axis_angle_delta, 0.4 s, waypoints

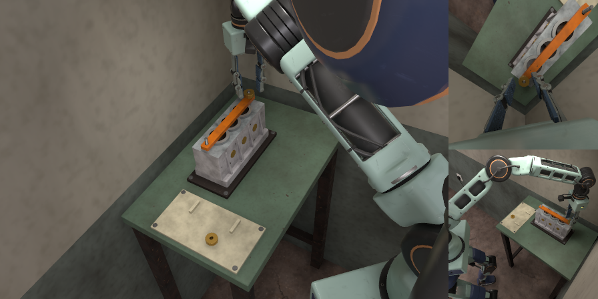R 665 107 985, 0 0 -100, -14 99 0, 44. Base. Camera -188 311 1643, 70 -9 -71, -23 -97 -10

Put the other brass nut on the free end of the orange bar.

position: -7.0 1.3 1.6; rotation: 0.00 0.00 1.00 37.6
base: 0.0 0.0 0.0
